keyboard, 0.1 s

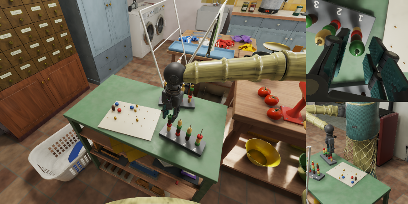R 84 530 484, 0 100 0, -84 0 55, 33. Base. Head 0 43. Camera 680, 0 68 74, 100 0 0

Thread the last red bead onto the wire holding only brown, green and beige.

> a1 r10 w1 q1
